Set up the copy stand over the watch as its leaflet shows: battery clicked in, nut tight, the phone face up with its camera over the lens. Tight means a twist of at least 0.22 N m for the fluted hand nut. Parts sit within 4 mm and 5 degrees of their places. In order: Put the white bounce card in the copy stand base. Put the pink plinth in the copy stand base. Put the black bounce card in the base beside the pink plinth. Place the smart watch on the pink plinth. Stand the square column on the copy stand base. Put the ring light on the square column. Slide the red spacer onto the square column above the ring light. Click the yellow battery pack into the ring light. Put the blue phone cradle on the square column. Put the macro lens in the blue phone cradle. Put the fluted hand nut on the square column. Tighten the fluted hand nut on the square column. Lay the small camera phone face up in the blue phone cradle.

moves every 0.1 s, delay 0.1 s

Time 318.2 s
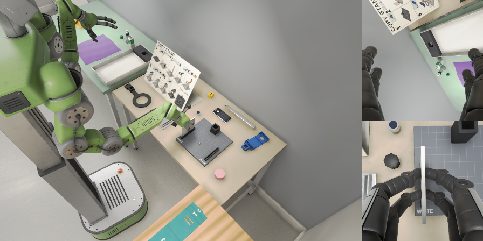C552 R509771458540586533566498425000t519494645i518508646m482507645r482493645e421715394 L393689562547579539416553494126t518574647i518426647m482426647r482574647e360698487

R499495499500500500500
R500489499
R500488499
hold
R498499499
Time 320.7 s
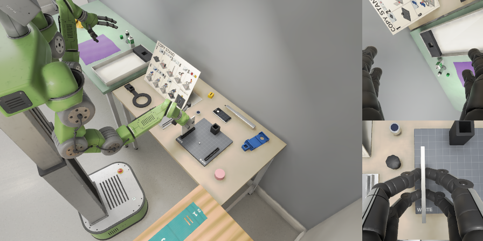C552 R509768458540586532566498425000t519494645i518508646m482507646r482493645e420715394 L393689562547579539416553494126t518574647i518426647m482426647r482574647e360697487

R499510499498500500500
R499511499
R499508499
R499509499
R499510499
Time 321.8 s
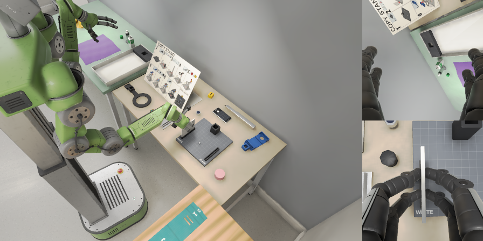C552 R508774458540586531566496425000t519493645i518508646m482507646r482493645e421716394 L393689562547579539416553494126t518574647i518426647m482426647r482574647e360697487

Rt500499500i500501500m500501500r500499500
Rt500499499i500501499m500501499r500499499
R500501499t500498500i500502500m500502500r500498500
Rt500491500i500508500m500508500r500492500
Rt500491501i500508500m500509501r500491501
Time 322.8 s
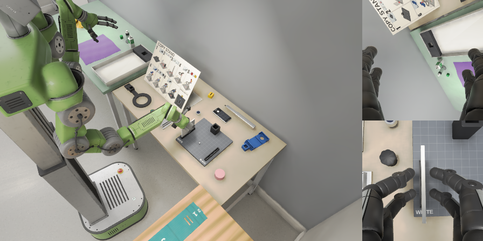C552 R508775458540586531566496425020t518482647i518518646m482518646r482482647e421716394 L393689562547579539416553494126t518574647i518426647m482426647r482574647e360697487

R500483498500502499500t500496500i500504500m500504500r500496500
R501467496501504499500t500490500i500510500m500510500r500490500
R506462490501506499500t500485500i500515500m500515500r500485500
R511468482500507499500t500483500i500518500m500518500r500482500
R519477472500509498500t500484500i500517500m500517500r500483500
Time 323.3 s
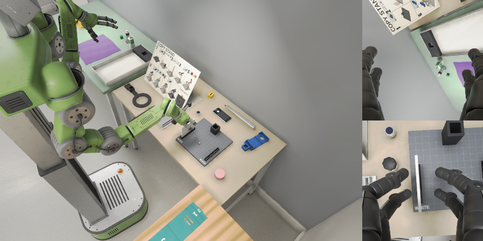C552 R510763455543585529561496421043t518470647i518529647m482529646r482471647e420714393 L393689562547579539416553494126t518574647i518426647m482426647r482574647e360697487

R524486464501510498500
R528497458502511498500
R530504454502511498500
R530511453501511497500
R529513454501511497500
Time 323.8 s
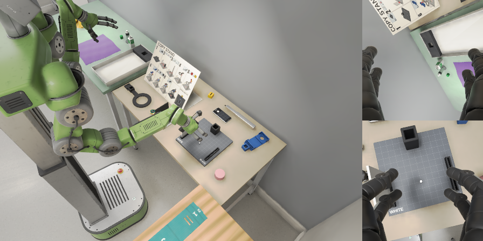C552 R524760435550583523546497411069t518457647i518543647m482543646r482458646e421713391 L394689562547579539416553494126t518574647i518426647m482426647r482574647e360697487

R527517454501511497500
R527519455502511496500
R527521455502511496500
R527522455502511496500
R527523456502511496500
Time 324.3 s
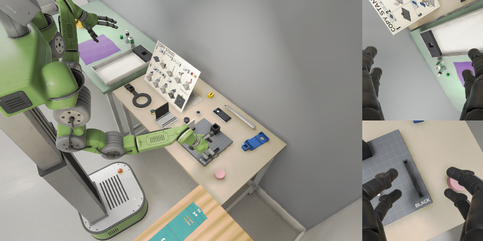C552 R538769411558580515528498404070t518457647i518543647m482543646r482457646e425715388 L393689562547579539416553494126t518574647i518426647m482426647r482574647e360697487

R527523458502511496500
R526521464502509497500
R522517471501507498500
R513510483500504498500
R504504494
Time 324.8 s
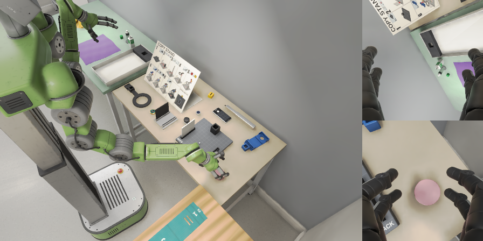C552 R551780392563577509513501401070t518457647i518543647m482543646r482457646e435717386 L394689562547579539416553494126t518574647i518426647m482426647r482574647e360697487

hold
hold
hold
hold
hold
R499499501
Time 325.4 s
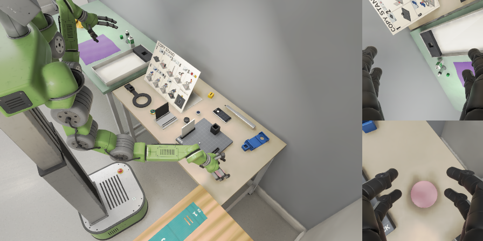C552 R551780392564576508512500401070t518457647i518543647m482543646r482457646e435717386 L393689562547579539416553494126t518574647i518426647m482426647r482574647e360697487

hold
R499499500
hold
hold
R500510499
R501521498
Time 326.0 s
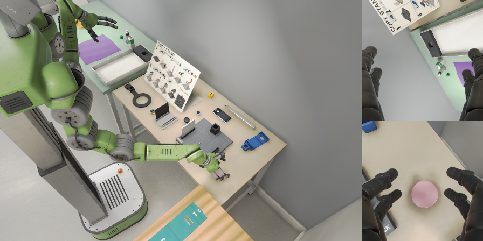C552 R551780392564576508512500401070t518457647i518543647m482543646r482457646e435717386 L393689562547579539416553494126t518574647i518426647m482426647r482574647e360697487

R500525498
R500521499
R499512500
R498504500
hold
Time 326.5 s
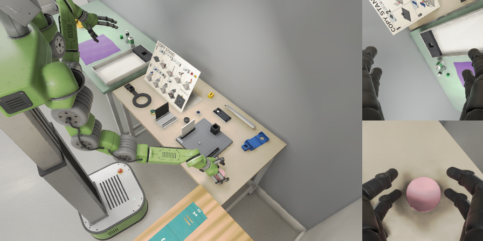C552 R552790392564577508512500401070t518457647i518543647m482543646r482457646e438718386 L394689562547579539415553494126t518574647i518426647m482426647r482574647e360697487

Rt500503500i500497500m500497500r500503500
Rt500509500i500492500m500491500r500509500
Rt500512500i500488500m500488500r500512500
Rt500508500i500492500m500493500r500507500
Rt500509499i500486498m500486498r500514498
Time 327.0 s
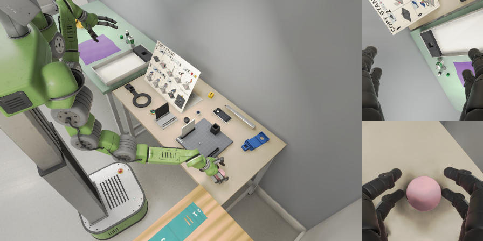C552 R552790392564576508512500401056t518465647i518537647m482536646r482464647e438718386 L393689562547579539416553494126t518574647i518426647m482426647r482574647e360697487

Rt500520494i500471491m500470491r500530491
Rt500530488i500458481m500456481r500544481
Rt500520492i500472488m500462485r500538485
Rt500485505i500520507m500497500r500503500
hold
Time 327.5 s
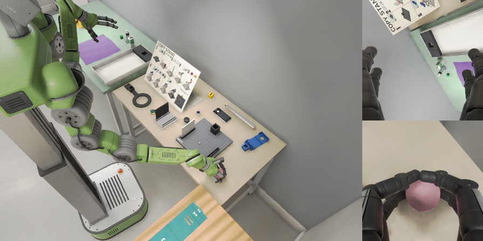C552 R552790392564576508512500401000t518491639i518502636m482531646r482469646e438718386 L394689562547579539416553494126t518574647i518426647m482426647r482574647e360697487

Rm500496500r500504500
Rm500494500
Rm500493500r500506500
R499497500m500492499r500507499
R497488504500498500500m500492499r500508499
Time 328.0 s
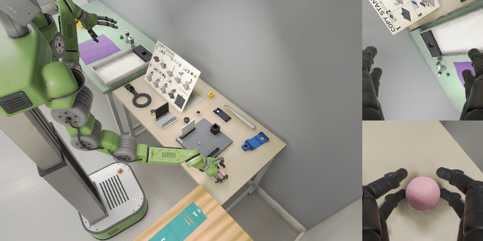C552 R552790392564576508512500401041t518471646i518528646m482533647r482467647e438718386 L393689562547579539416553494126t518574647i518426647m482426647r482574647e360697487

R495477511500496500500m500491499r500509499
R488472523500494500500r500510498
R482473535500493501500m500490498
R478478544500492501500m500489498r500511498
R477483548500491500500r500511498
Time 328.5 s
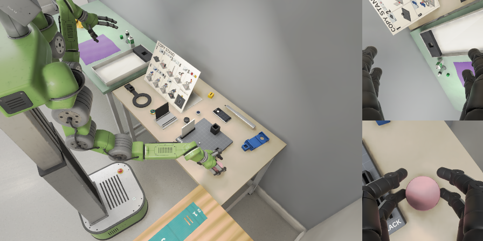C552 R547781401563577512520500402041t518471646i518529646m482533648r482468647e432717387 L394689562547579540415553494126t518574647i518426647m482426647r482574647e360697487

R475490550500490500500m500488497r500512498
R474495550500490500500m500487497r500513498
R473503549501490500500
R474510547501491500500m500486497r500514497
R476514541501491500500r500515497
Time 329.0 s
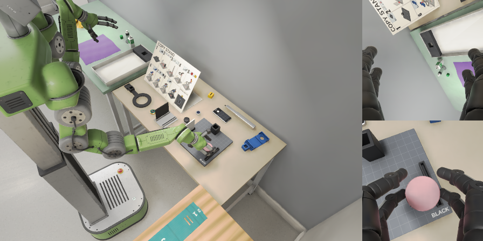C552 R535776427560577522535499406041t518471646i518529646m482532647r482467647e424717390 L393689562547579539415553494126t518574647i518426647m482426647r482574647e360697487

R480513534501493500500m500485496
R487508519501496500500r500516496
R495502507
R498500500501499500500m500484496r500517496
Rr500518496
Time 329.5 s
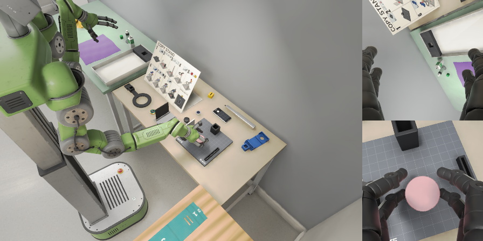C552 R527781442558577528544500410041t518471646i518529646m482532647r482468647e422719392 L393689562547579539416553494126t518574647i518426647m482426647r482574647e360697487

Rm500483495
Rm500482495r500519495
hold
R500499499m500481495r500520495
hold
Rm500480495r500521494
hold
Rm500479495r500522494
hold
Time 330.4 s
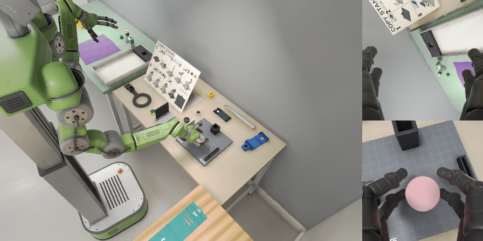C552 R527782441558576529544500410041t518471646i518529646m482532647r482468647e422719392 L393689562547579539416553494126t518574647i518426647m482426647r482574647e360697487

R500501499
R500506498499500499500m500478494r500523493
R500510498m500477494
R499512498r500524493
R500509499m500476494
hold
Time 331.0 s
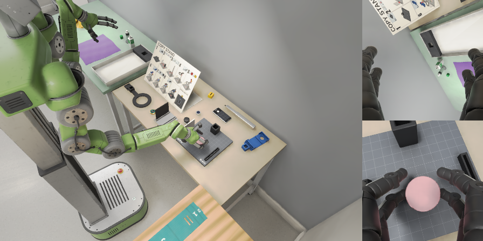C552 R528785441558576528544499410041t518471646i518529646m482532647r482468647e423719392 L393689562547579539416553494126t518574647i518426647m482426647r482574647e360697487

Rm500475493r500525492
hold
Rm500474493r500526492
Rt500493500i500507500m500480494r500519494
Rt500488500i500513500m500487496r500513495
Rt500487500i500514500m500491497r500508497
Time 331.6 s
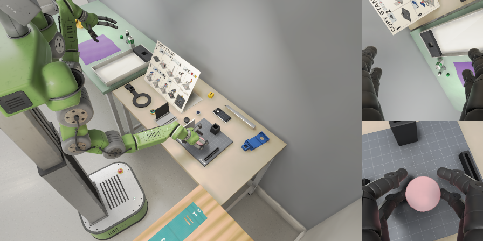C552 R528786441558576528544499410044t518470646i518529646m482532647r482469647e423719392 L393689562547579539416553494126t518574647i518426647m482426647r482574647e360697487

Rm500493497r500506497
Rm500495498r500504498
Rm500497499r500503499
Rm500499500r500501500
Rm500501500r500499500
Rm500503501r500497501
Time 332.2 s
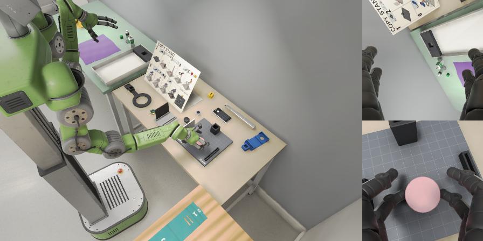C552 R528786441558576528544499410070t518457646i518543646m482533645r482467645e423720392 L393689562547579539416553494126t518574647i518426647m482426647r482574647e360697487

Rm500505501r500496501
Rm500507501r500494501
Rm500507500r500493501
Rm500506500
Rr500496500
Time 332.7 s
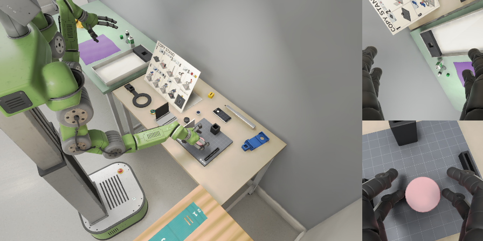C552 R528786441558576528544499410070t518457646i518543646m482540647r482461646e423719392 L393689562547579539416553494126t518574647i518426647m482426647r482574647e360697487

Rr500498500
hold
hold
R499485499t500506500i500494500m500494500r500506500
R499470500500499500500t500511500i500489500m500489500r500511500
R498458503500498500500t500512500i500488500m500488500r500512500
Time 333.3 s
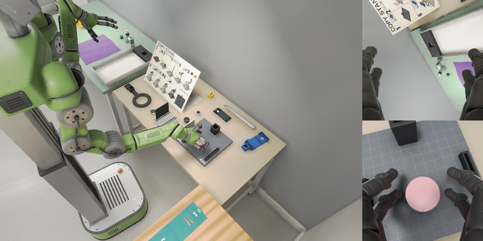C552 R528785441558576528544499410069t518458646i518542646m482543646r482458647e423719392 L394689562547579539416553494126t518574647i518426647m482426647r482574647e360697487

R495454506500497500500t500512500i500488500m500488500r500512500
R491453513500497501500t500512500i500488500m500488500r500512500
R486457519500496501500t500502500i500499500m500498500r500502500
R479464526500496501500t500509497i500486496m500486496r500514496
R472473530500496501500t500502500i500498500m500498500r500502500
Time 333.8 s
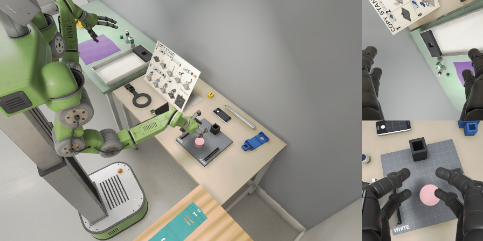C552 R524762446557576531549499413035t518476647i518526646m482526647r482474647e420715391 L393689562547579539416553494126t518574647i518426647m482426647r482574647e360697487

R465482533500496500500t500504501i500496501m500496501r500504501
R460490533501496500500t500503500i500495500m500495500r500505500
R458496531501496501500t500516494i500476491m500476491r500525491
R457501530501496501500t500503499i500496499m500496499r500504499
R457505529500496500500t500496502i500506502m500506502r500494502
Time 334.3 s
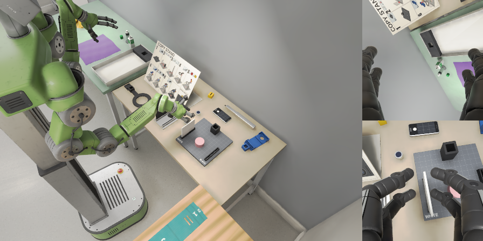C552 R507754463554576535554500416016t518483645i518515644m482515644r482485645e415713391 L393689562547579539416553494126t518574647i518426647m482426647r482574647e360697487

R457508529500496500500
R458508530501496501500
R458510531501496501500
R460510532501496500500
R461511532500496500500
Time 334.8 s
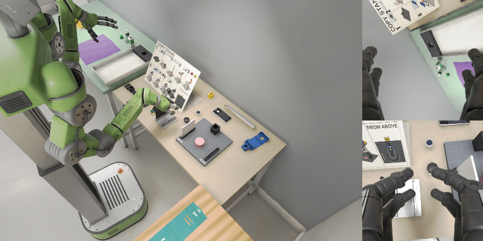C552 R485758480552577538560500420025t518480647i518521646m482521646r482480646e412713390 L393689562547579539415553494126t518574647i518426647m482426647r482574647e360697487

R465511528500496501500
R471510522501497501500
R483506511501498500500
hold
R499499499
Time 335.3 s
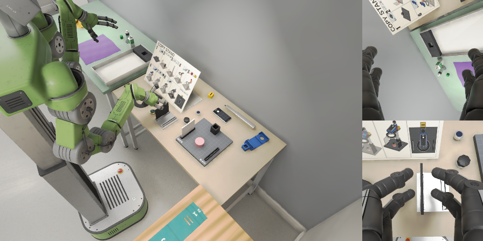C552 R469763493550576541564500423025t518479647i518521646m482521646r482479647e412714395 L393689563547579539416553494126t518574647i518426647m482426647r482574647e360697487

hold
R500501498
R500510498500500501500
R499519498
R499523499
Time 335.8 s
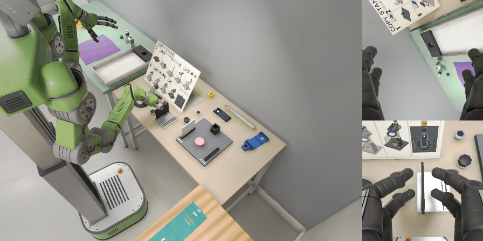C552 R469765493549577541564500423026t518479647i518521646m482521646r482479647e412715395 L393689562547579539416553494126t518574647i518426647m482426647r482574647e360697487

R499522499
R499520499
R499518499
R500511499
hold
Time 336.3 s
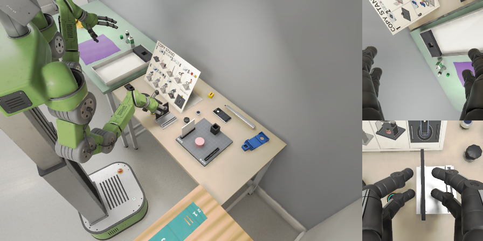C552 R469776493549577541564500423026t518479647i518521646m482521646r482479647e412717396 L393689562547579539416553494126t518574647i518426647m482426647r482574647e360697487

hold
Rt500503500i500498500m500498500r500503500
Rt500506500i500496500m500496500r500505500
Rm500495500
Rt500506500i500496500m500495500r500505500
Rt500506500i500496500m500495500r500505500
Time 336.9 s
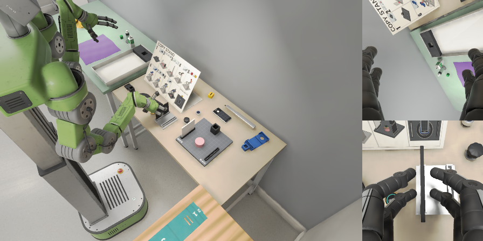C552 R469777493549577541564500423018t518484647i518518646m482518646r482483647e412717395 L393689562547579539416553494126t518574647i518426647m482426647r482574647e360697487

Rt500505500i500496500m500495500r500505500
Rt500506500i500496500m500495500r500505500
Rt500505500i500496500m500495500r500505500
Rt500505500i500496500m500495500r500505500
Ri500496500m500498500r500505500
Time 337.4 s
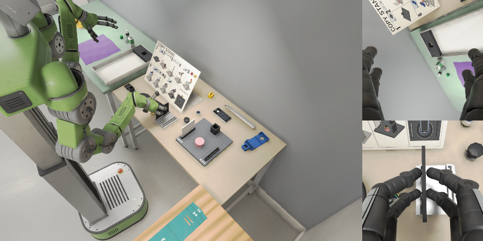C552 R469777493549577541564500423004t518492647i518513646m482511647r482490647e412717395 L393689562547579539416553494126t518574647i518426647m482426647r482574647e360697487

Rt500502499i500499499r500501499
Rt500514492i500482491m500481490r500518490
Rt500525484i500466478m500464477r500533477
Rt500532477i500457467m500456465r500542466
Ri500457468r500540468
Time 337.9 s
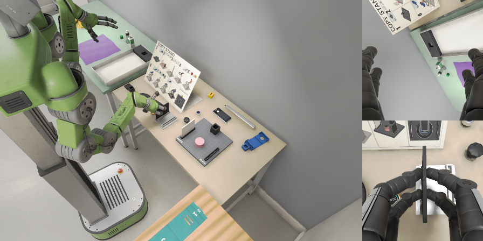C552 R469777493549577541564500423000t518496646i518510645m482509646r482494645e412717395 L393689562547579539416553494126t518574647i518426647m482426647r482574647e360697487

Rt500530479i500458469m500457467r500540469
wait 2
R499487499
R500475498
R505472496
R513476492
R525476486
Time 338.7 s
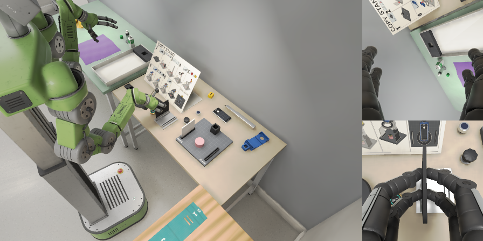C552 R470770493549577541564500423000t518496646i518510645m482509646r482495645e412716394 L393689563547579539416553494126t518574647i518426647m482426647r482574647e360697487

R536475479
R542474475500499500500
R543473474
R542472472
R542473471
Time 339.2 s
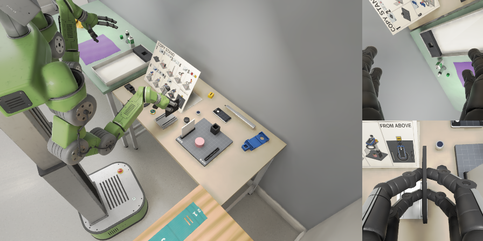C552 R488757482548577542565501424000t518496646i518510645m482509646r482495645e413713392 L393689562547579539416553494126t518574647i518426647m482426647r482574647e360697487

R542475469
R541477467499500500500
R540481464
R539485462
R538493458
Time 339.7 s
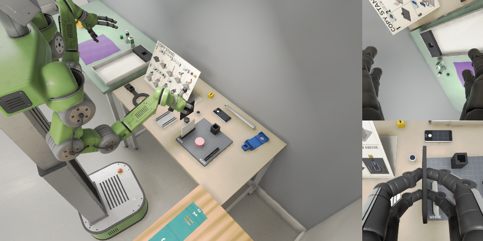C552 R509745466548577542565501424000t518496646i518510645m482509646r482495645e418710393 L393689562547579539416553494126t518574647i518426647m482426647r482574647e360697487

R536499456
R532509455500500500500
R529516455
R526525456
R524530459500500499500
